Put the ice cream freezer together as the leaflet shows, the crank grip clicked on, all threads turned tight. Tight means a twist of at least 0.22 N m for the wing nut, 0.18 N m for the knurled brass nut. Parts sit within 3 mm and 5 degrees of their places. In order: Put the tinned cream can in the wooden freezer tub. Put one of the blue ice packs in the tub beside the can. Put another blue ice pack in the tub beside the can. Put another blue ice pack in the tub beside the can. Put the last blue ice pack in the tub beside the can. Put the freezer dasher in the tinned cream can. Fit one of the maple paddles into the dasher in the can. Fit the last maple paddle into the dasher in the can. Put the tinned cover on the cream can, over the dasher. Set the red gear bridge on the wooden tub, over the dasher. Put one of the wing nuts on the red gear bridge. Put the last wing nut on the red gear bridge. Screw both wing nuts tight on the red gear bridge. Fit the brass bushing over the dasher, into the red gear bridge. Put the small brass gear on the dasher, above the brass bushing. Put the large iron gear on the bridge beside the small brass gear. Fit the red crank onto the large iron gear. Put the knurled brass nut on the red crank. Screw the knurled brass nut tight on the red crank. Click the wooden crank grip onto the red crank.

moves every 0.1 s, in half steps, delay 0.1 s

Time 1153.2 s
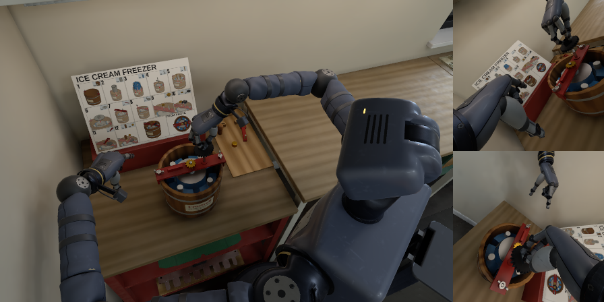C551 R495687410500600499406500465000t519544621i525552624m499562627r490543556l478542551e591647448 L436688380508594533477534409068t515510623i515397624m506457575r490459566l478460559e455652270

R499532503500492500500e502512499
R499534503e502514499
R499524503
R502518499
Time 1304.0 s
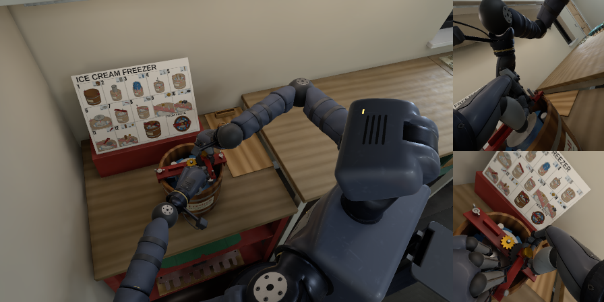C551 R496700409500600500447500585016t510537623i526567625m507569625r490543556l478542551e573652441 L498704388531574560467567434000t521456580i518452625m506456574r490460567l478461560e461675267

R507498502499528498500t516532483m499481492
R507498502499520498500
hold
hold
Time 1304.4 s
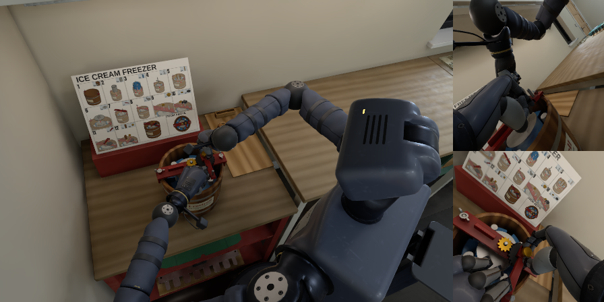C551 R497700409500600500461500592017t513537623i524569625m507568624r490543556l478542551e569653439 L499704388531574560467567434000t521456580i518453624m506456574r490460567l478461560e461675267

R504498499500502500500 Li499499500
Re501490502
hold
hold
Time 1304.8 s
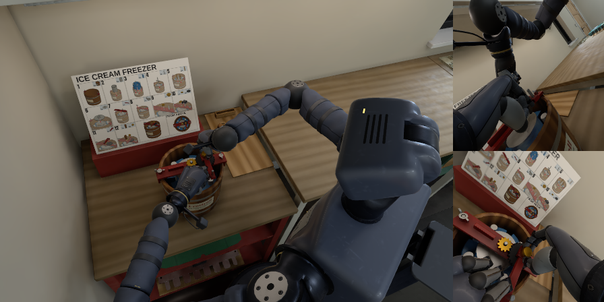C551 R497700409500600500461500592017t513537623i524569625m507568624r490543556l478542551e569653438 L499704388531574560467567434000t521456580i518454624m506456574r490460567l478461560e462675267

Rt511525488i497486496m499487495 Li500498501
Rt504509497i499495499m500495499
Rt500499500i500501500m500501500
Rt500498500i500502500m500502500
Rt500497500i500503500m500503500
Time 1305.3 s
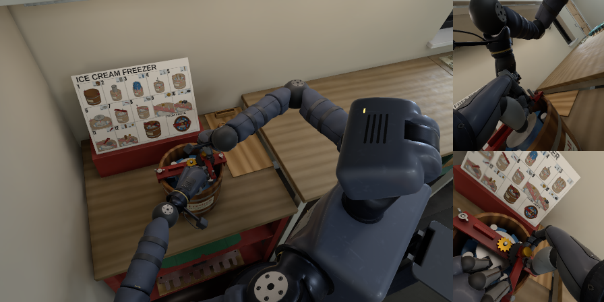C551 R497700410500600500462500592020t512535623i525571625m507570625r490543556l478542551e569652439 L499704388531574560467567434000t521456580i518452624m506456574r490460567l478461560e462675267

Rt500496500i500503500m500504500
Rt501487500i499506500m500506500r500500503l500498504
Rt502488501i499506500m500504500r500499504l500499503
Ri499503500m500499500r500498507l501498506
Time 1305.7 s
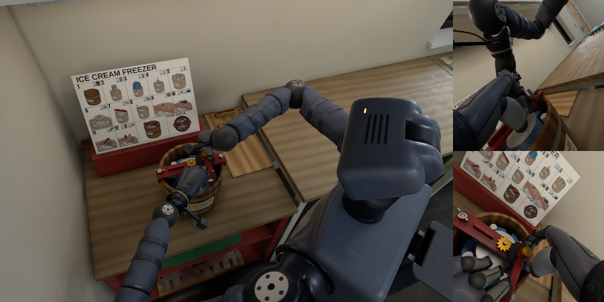C551 R497700409500600500462500592034t513527624i524576625m507575625r490542558l478541552e568652438 L499704388531574560467567434000t521456580i518452625m506456574r490460567l478461560e462675267

Ri500498500l500499503
R499500503i500495500r500501503l500500503
R494500506t501499500i500495500r500500502l500500502
R491500510500492500500r500500502
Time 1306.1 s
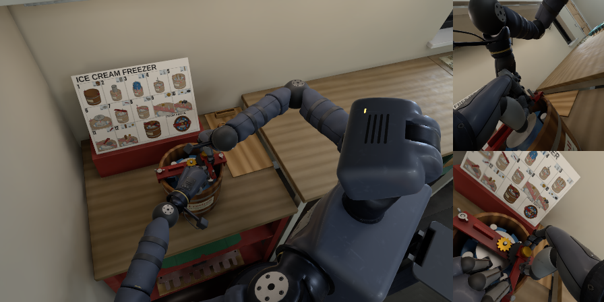C551 R497700410500600500462500592038t514521624i524574625m507573625r490541564l478540557e568652438 L499704388531574560467567434000t521456580i518452625m506456574r490460567l478461560e462675267

R492500507500456500500
R497500505500418500500l501500501
R504500501500400500500r500499501e584488537
R504500501500396500500l500500501
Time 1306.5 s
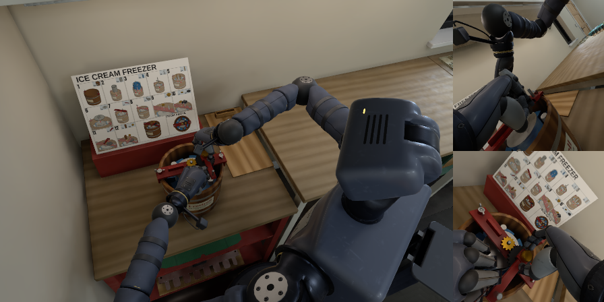C551 R495700411501600500429501570037t515521624i524573625m507573625r490541565l479539559e575651442 L499704388531574560467567434000t521456580i518452625m506456574r490460567l478461560e462675267

R502500499498396501500
R499500498498398501500e556476517
R499498498499408503500
R501496502499418503500
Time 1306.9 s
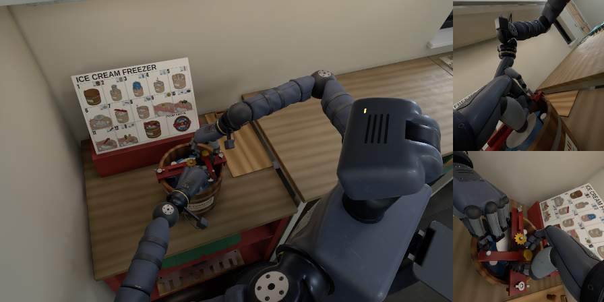C551 R496701411502600501400502503037t515521624i524573625m507573625r490540566l478539559e590648447 L499704388531574560467567434000t521456580i518452625m506456574r490460567l478461560e462675267

R503498501499432503500t500504500i500496500m500496500
R503498503499460503500
R507500502t500504500i500496500m500496500
R507502502t500504500i500496500m500496500
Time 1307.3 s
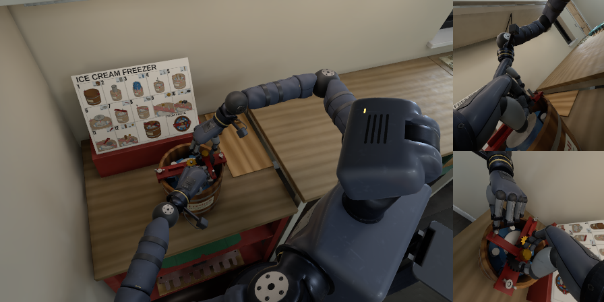C551 R497700411500600500407500463030t515524624i524569625m507569625r490540566l478539559e593647448 L499704388531574560467567434000t521456580i518452625m506456574r490460567l478461560e462675267

Rt500504500i500496500m500496500
Rt500504500i500501500m500501500
R502500499500504500500t500504500
R502500499500518500500t499504500e503488501
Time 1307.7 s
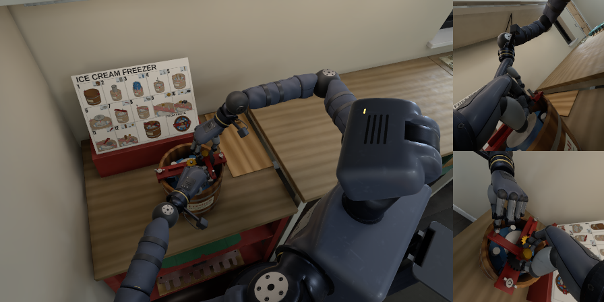C551 R497700411500600500407500464026t516528624i524569625m507569625r490540566l478539559e594647448 L499704388531574560467567434000t521456580i518452625m506456574r490460567l478461560e462675267

R502500499499532498500t499504500
R502500499500538500500t500504500
R504500499500538500500t500504500
R504500499500536500500t500504500
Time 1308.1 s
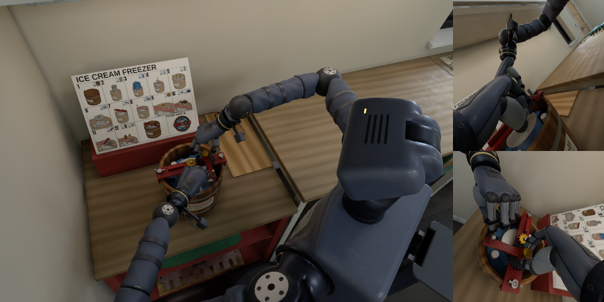C551 R497700411500600500401500489023t515533624i524570625m507572626r490540566l478539559e594645448 L499704388531574560467567434000t521456580i518452625m506456574r490460567l478461560e462675267

R502500499500536500500t501508497i499495499m499494498r500500499
R502500499500538500500t502520492i499489497m499487496r500500497l501500498
R502500499500538500500t504531485i498483495m499481493
R503500501502538499500t506531485m499480493r500500497l501501497e480496496 Li499499500
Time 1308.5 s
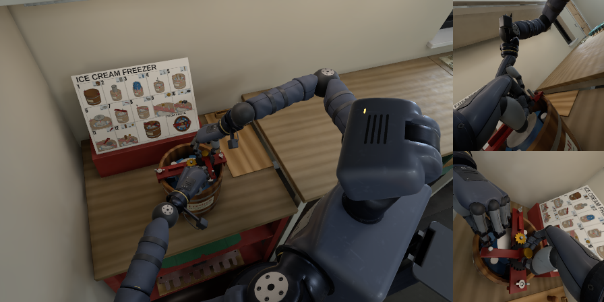C551 R497700411500600500401500513019t513536624i524569625m506570625r490540564l479539558e593646448 L498704388531574560467567434000t521456580i518452624m506456574r490460567l478461560e462675267

R503498501500538500500t507530485i497483495m499485495r500500497
R503498501499538498500r500500497l500500498
R502498499499538498500r500500497l500500498
R502498499501540497500t510529486r500500497l500500498 Li500498501
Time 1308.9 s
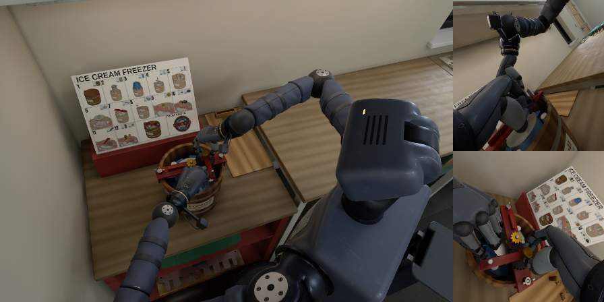C551 R497701410500600500408500539016t510537623i525568625m506569624r490540561l479540555e588647447 L498704388531574560467567434000t521456580i518454624m506456574r490460567l478461560e461675267

R503498501501540497500
R503498501499538498500t514530485r500501498l500501498
R504498501500534500500 Li499498501
R504498501500522500500
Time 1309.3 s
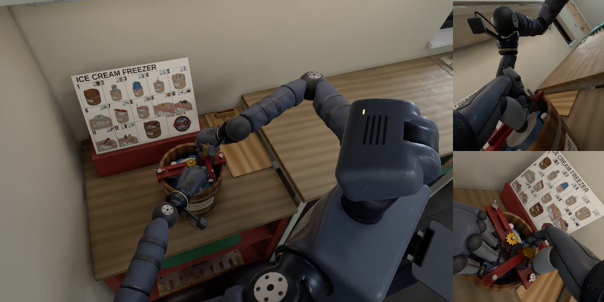C551 R497701410499600500424499565014t508538622i526567625m505567625r490541558l478541553e581648445 L498704388531574560467567434000t521456580i517453624m506456574r490460567l478461560e461675267

Rt516529486i495484495r500501499l500501498
R503498501
hold
Rt512519492i496489497m500491497
Rt503505499i499497500m500498500l500500501 Li499497501
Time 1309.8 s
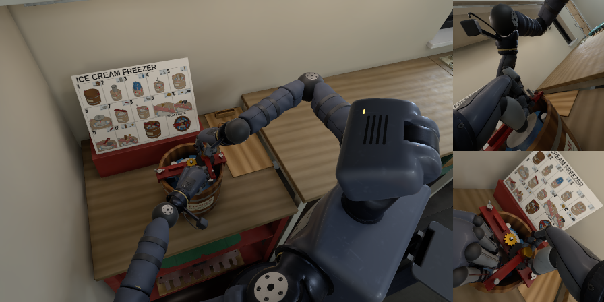C551 R497700410499600500426499567014t508538622i526567625m505567625r490541557l478542551e580648444 L499704388531574560467567434000t521456580i517453624m506456574r490460567l478461560e461675267

Rt500499500i500501500m500501500
Rt500498500i500502500m500502500 Li500499500
Rt500497500i500503500m500503500
Rt501493500i499505500m500505500r500499501l500499501 Li500501500
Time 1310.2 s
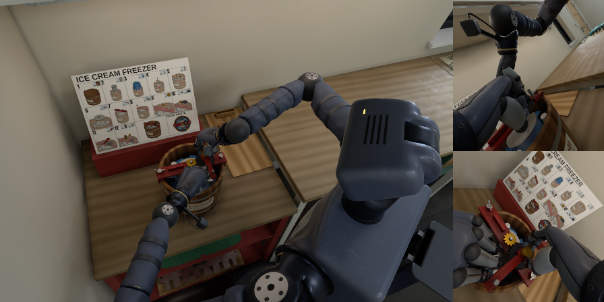C551 R497700410499600500426500568019t507536623i527570625m505570625r490541557l478542552e580648444 L499704388531574560467567434000t521456580i517452625m506456574r490460567l478461560e461675267

Rt504486501i498507500m501507500r500498503l500500502 Li500501500
Rt506488502i498507500m501504500r500499506l500499503
Rt505492501i498502500m501499500l500499503
Rt504496501i498497500r500500503l501497504
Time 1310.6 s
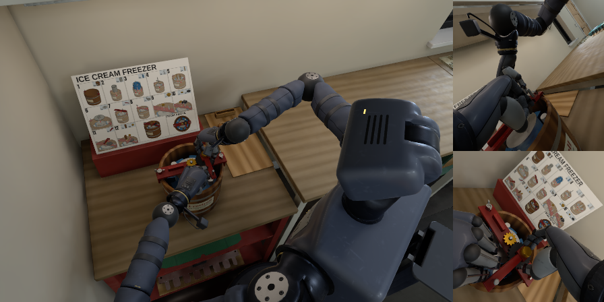C551 R498700410500600500426500568038t512523624i525578625m506576625r491540561l478541554e580648444 L499704388531574560467567434000t521456580i517452624m506456574r490460567l478461560e461675267

Ri499495500r500500502l501498503
Rr500500502l501499503 Li500499500
hold
Rr500500502l500500502 Li500499500
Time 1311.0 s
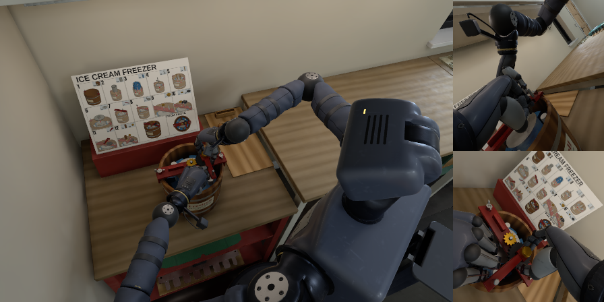C551 R498700410500600500426500568038t515521625i524574625m506573625r491540564l479539558e580648444 L499704388531574560467567434000t521456580i517454624m506456574r490460567l478461560e461675267

hold
R498498501 Li500498501
R492496503 Li500498501
R487494504500486500500e503488501
R491496503499448498500e534486512
